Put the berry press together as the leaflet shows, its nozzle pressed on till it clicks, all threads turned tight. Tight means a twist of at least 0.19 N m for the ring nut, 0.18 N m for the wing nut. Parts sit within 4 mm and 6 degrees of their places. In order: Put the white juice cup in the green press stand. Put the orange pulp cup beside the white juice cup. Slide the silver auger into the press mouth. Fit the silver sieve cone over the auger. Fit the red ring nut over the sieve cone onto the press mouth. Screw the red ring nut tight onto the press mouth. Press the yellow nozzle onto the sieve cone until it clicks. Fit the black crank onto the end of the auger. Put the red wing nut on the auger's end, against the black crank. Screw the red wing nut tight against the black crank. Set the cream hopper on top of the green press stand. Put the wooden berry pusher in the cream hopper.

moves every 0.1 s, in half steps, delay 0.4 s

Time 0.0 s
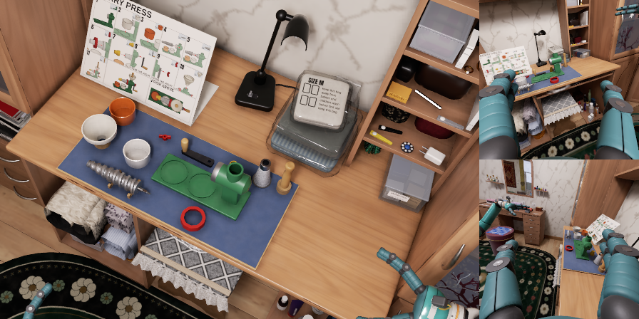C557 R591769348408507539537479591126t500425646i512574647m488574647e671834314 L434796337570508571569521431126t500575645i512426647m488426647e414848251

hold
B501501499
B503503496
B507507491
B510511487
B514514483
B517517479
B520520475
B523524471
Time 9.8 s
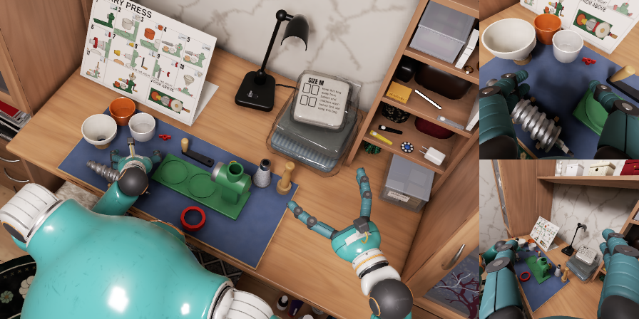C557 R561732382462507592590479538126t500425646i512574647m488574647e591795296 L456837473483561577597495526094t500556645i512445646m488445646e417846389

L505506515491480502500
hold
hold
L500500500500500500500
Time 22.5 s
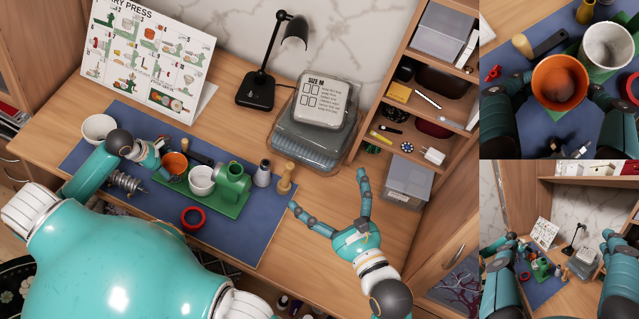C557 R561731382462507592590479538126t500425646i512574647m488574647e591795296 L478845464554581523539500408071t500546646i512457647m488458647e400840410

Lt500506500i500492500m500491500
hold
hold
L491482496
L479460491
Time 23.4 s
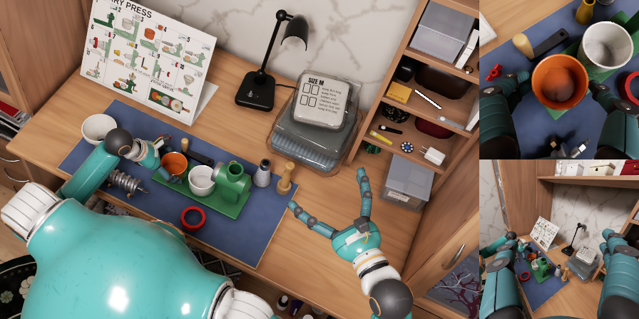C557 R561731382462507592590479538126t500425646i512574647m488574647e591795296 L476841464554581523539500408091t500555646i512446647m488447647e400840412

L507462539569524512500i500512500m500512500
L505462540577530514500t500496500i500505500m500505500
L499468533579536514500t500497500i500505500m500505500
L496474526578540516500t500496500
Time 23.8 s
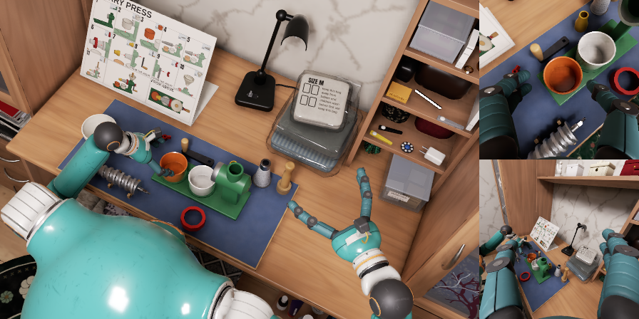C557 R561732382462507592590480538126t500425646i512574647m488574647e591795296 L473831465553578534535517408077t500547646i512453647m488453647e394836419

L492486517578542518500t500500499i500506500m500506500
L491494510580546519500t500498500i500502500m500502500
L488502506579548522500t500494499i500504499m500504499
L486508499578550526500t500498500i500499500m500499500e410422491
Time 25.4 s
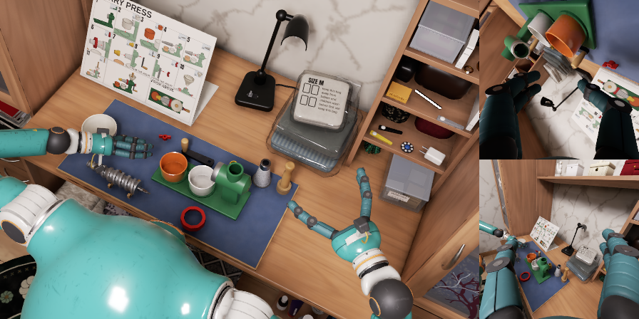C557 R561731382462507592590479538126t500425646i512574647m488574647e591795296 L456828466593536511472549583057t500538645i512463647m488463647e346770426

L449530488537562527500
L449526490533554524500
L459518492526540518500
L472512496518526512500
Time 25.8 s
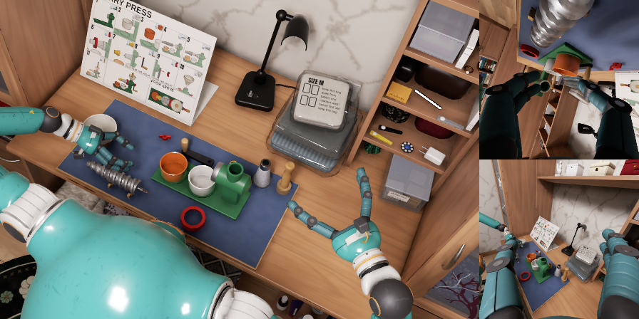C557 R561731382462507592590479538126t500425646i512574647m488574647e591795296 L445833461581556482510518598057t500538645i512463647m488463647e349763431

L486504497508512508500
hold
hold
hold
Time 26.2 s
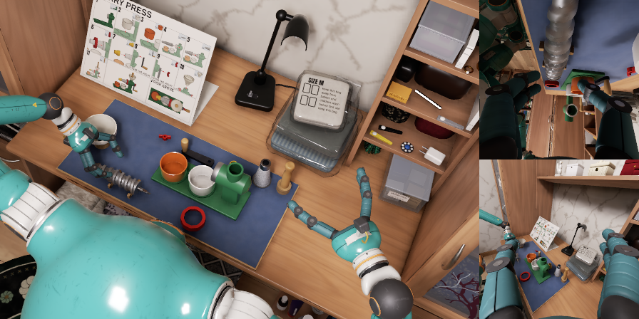C557 R561731382462507592590479538126t500425646i512574647m488574647e591795296 L435839459561573470544500590057t500538645i512463647m488463647e351761432

hold
hold
L502500500
hold
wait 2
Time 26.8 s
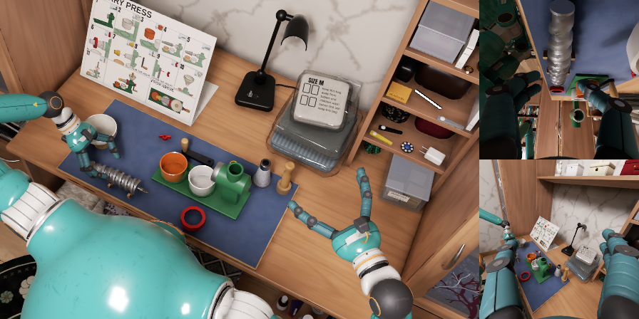C557 R561731382462507592590479538126t500425646i512574647m488574647e591795296 L434839459559575470545500589057t500538645i512463647m488463647e351760432

L514518491
L526536484
L534544479
L535542481t500496500i500504500m500504500
L528534484t500495500i500505500m500505500
L519524490t500495500i500505500m500505500
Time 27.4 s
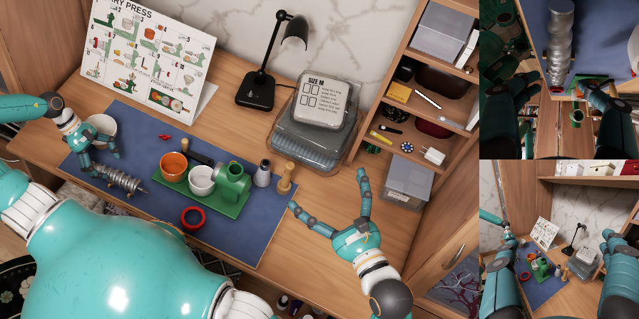C557 R561731382462507592590479538126t500425646i512574647m488574647e591795296 L436842458559575470545500589057t500538645i512463647m488463647e351764433

L509510496t500495500i500505500m500505500
Lt500495500i500505500m500505500
L500500500t500495500i500505500m500505500
Lt500495500i500505500m500506500
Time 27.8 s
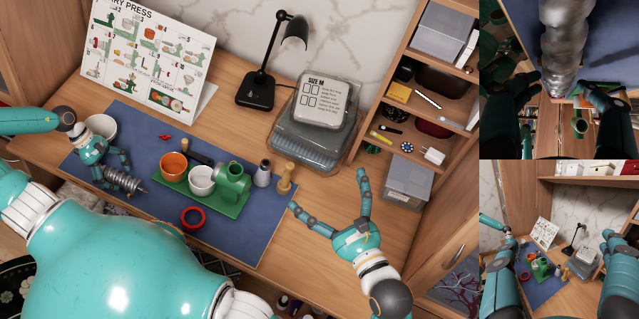C557 R561731382462507592590479538126t500425646i512574647m488574647e591795296 L443850454559575470545500589051t500534645i512466647m488467647e353772435

Lt500498500i500505500m500506500
Lt500501500i500505500m500501500
Lt500492498i500505498m500506498
Lt500477492i500515495m500516495
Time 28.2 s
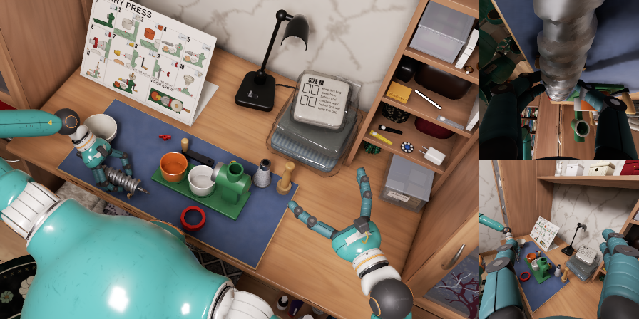C557 R561731382462507592590479538126t500425646i512574647m488574647e591795296 L443850454559575470545500589040t500529646i512472647m488472647e353773435

Lt500465484i500524490m500526490
Lt500463482i500527489m500528489
Li500528489m500529489
hold
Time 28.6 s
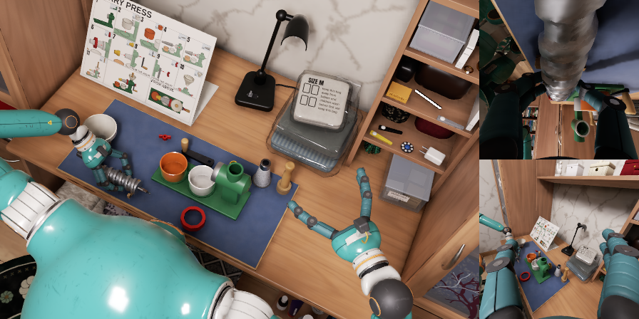C557 R561731382462507592590479538126t500425646i512574647m488574647e591795296 L443850454559575470545500589036t500528645i512475646m488474647e353773435

hold
L498498501
hold
hold
hold
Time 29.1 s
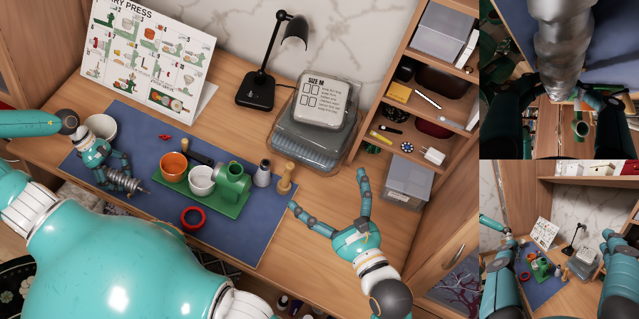C557 R561731382462507592590479538126t500425646i512574647m488574647e591795296 L443851454559575470545500589035t500526644i512475646m488474646e353773435

L500480500
L502458499
L509440498498502500500
L523432499
L552428506496502501500
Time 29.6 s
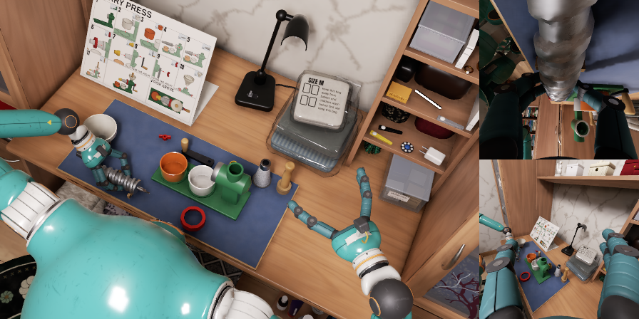C557 R561731382462507592590479538126t500425646i512574647m488574647e591795296 L443850454559575470545500589035t500526645i512475646m488474646e353772435

L583428513496502501500
L606442521499502498500
L617458527501502496500
L617476527
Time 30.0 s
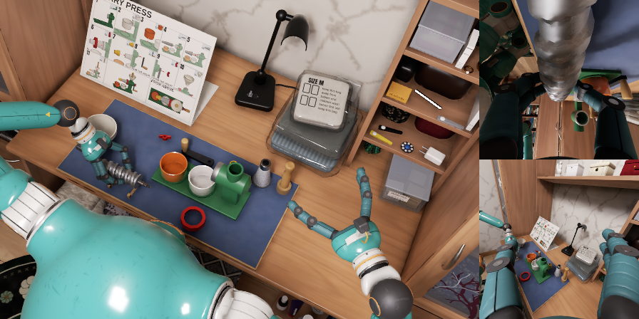C557 R561731382462507592590479538126t500425646i512574647m488574647e591795296 L446838454559574469546501589035t500526644i512475646m488474646e354767437

L607488527502500500500
L581494521
L555496513503498503500
L525498506
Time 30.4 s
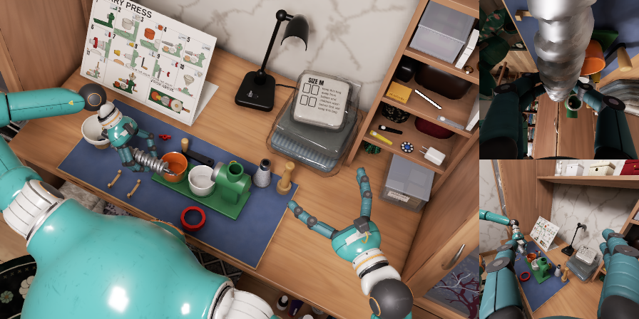C557 R561731382462507592590479538126t500425646i512574647m488574647e591795296 L469827458560573467548501588035t500526644i512475646m488474646e369778449

hold
hold
hold
L514498493
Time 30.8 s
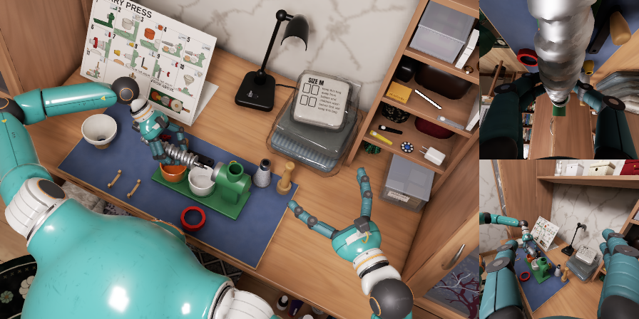C557 R562731382462507592590479538126t500425646i512574647m488574647e591795296 L485826462559574468547501588035t500526644i512475646m488474646e381782455

L530498484502498500500
L542498477
L547498476
L544498477
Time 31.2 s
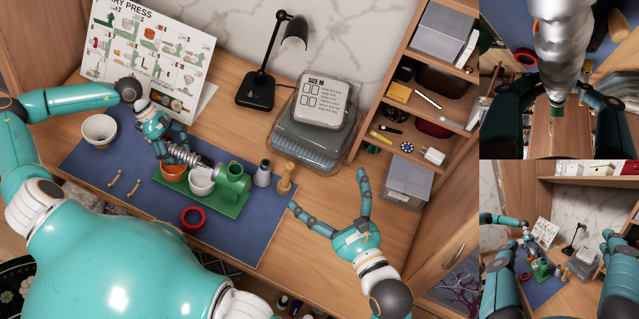C557 R561731382462507592590479538126t500425646i512574647m488574647e591795296 L485826462559574468547501588035t500526644i512475646m488474646e381782456

L539498480
L535498481
L535498481
L530498484
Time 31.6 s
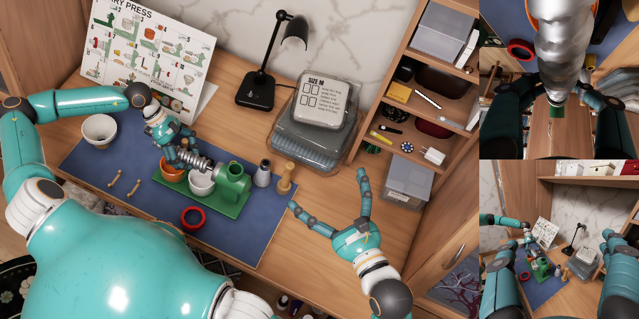C557 R562731382462507592590479538126t500425646i512574647m488574647e591795296 L496826457559575469546500589035t500526644i512475646m488474646e388784458

L521500488
L512498494
hold
hold
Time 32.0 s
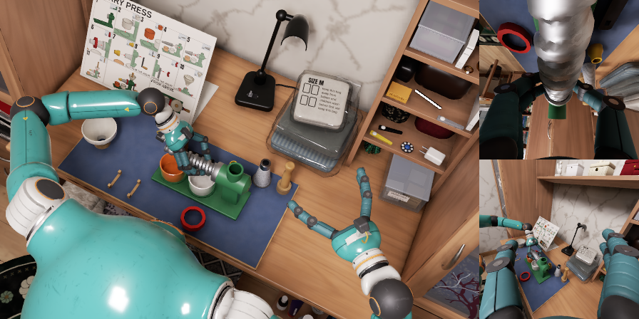C557 R561731382462507592590479538126t500425646i512574647m488574647e591795296 L502826454559575469546500589035t500526644i512475646m488474646e395786460

hold
L500502500t500481494i500515496m500516496
Lt500501500i500501500m500501500
Lt500501500i500499500m500499500
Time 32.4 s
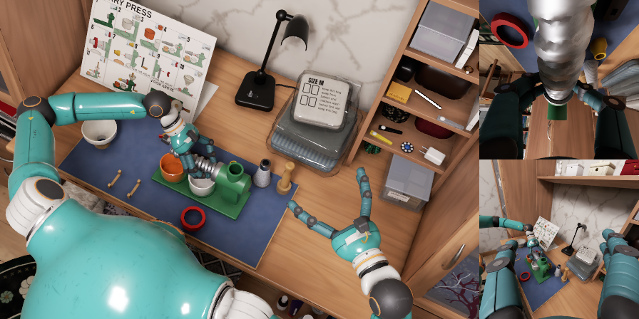C557 R561731382462507592590479538126t500425646i512574647m488574647e591795296 L504826453559575469546500589035t500526644i512475646m488474646e396786460

Lt500502500i500498500m500497500
Lt500502500i500497500m500496500
L498500501t500506500i500493499m500494500
L484502509498500500500t500506500i500493499
L468504515499500498500i500495500
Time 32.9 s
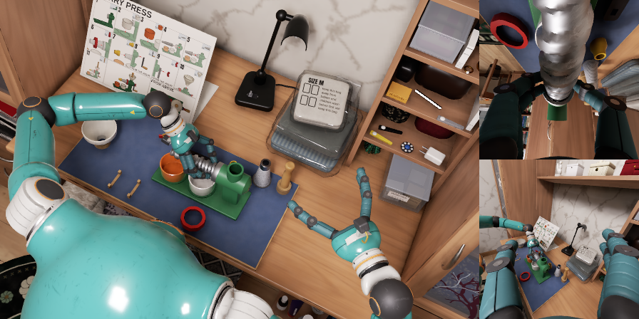C557 R561731382462507592590479538126t500425646i512574647m488574647e591795296 L504826453559575469546500589040t500529645i512472647m488472647e396786460

L456506521499500496500i500498500
L451506524497500495500
L449506527497500493500t500500501
L449506525497500493500t500496501i500504500m500504500
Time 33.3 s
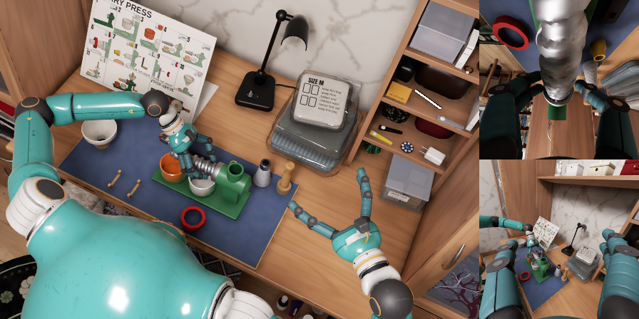C557 R562731382462507592590480538126t500425646i512574647m488574647e591795296 L501826454560574469546500589051t500535645i512466646m488467647e393786459

L458506521497500495500i500505500m500505500
L467504517t500495500m500505500
L481502510t500495500i500505500m500505500
Lt500494500i500505500m500505500
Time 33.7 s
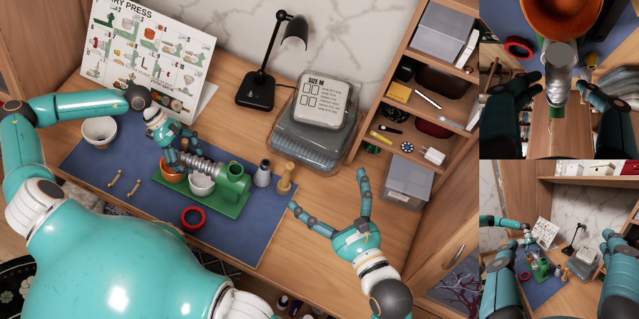C557 R561731382462507592590479538126t500425646i512574647m488574647e591795296 L490827459563571468546499589051t500535645i512466646m488466647e383786455

Lt500495500i500505500m500505500
Lt500495500i500505500m500505500
Lt500495500i500505500m500505500
Lt500495500i500505500m500505500
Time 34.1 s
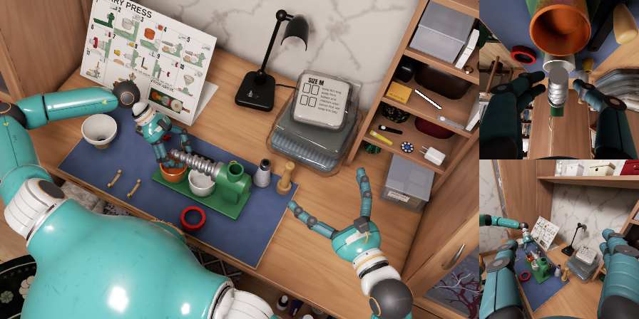C557 R561731382462507592590479538126t500425646i512574647m488574647e591795296 L486828462564570467546500589039t500528646i512472647m488472647e379785454

Lt500499500i500505500m500501500
Li500505500m500500499
Li500505500
Li500505500
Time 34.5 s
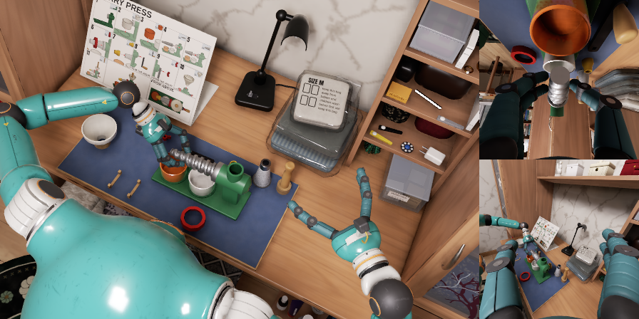C557 R561731382462507592590479538126t500425646i512574647m488574647e591795296 L486828462563570467546500589029t500523646i512478646m488476647e380785454

L502500499t500491497i500504498m500507498
L510494494501500504500t500482494i500510496m500513497
L519490490504500509500t500482493m500513497
L530490486504498507500i500511496
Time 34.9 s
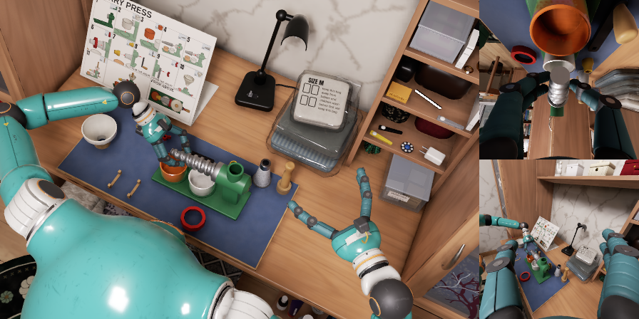C557 R561731382462507592590479538126t500425646i512574647m488574647e591795296 L486828462563570467546500589028t500524646i512482647m488476646e380785454

L535494483503498505500m500514496
L535496481t500483493i500513495m500516495
L533498483t500481492i500515494m500518494
L527500488t500480492
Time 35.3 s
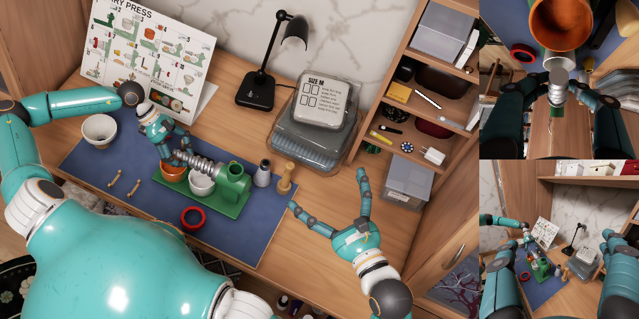C557 R561731382462507592590479538126t500425646i512574647m488574647e591795296 L490827460561573469546500589025t500521645i512482646m488476646e383784456

L521498490
L518498492
L516500491
L512500494
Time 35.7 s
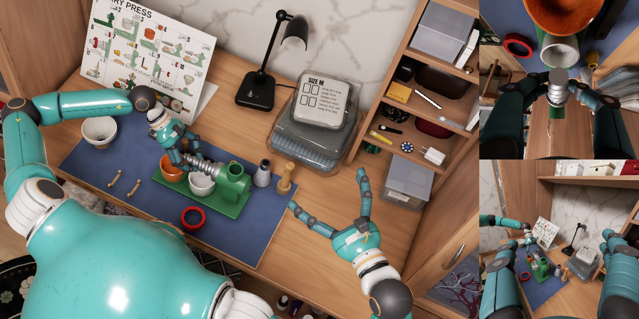C557 R561731382462507592590479538126t500425646i512574647m488574647e591795296 L496826457560574469545500589024t500521645i512482646m488477646e389785458

hold
hold
L500498500t500485494i500511496m500514496
L500498502t500495499i500504499m500505499
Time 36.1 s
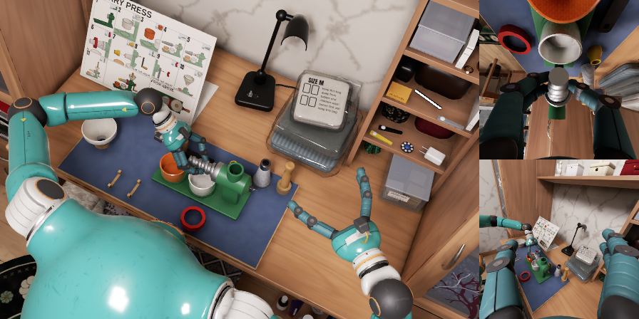C557 R561731382462507592590479538126t500425646i512574647m488574647e591795296 L500826455560574469545500589024t500521645i512482646m488477646e391786459

Lt500501500i500499500m500499500
Lt500502500i500498500m500498500
Lt500503500i500497500m500497500
L496498501t500503500i500496500m500496500
L484488507t500509500i500487500m500492500
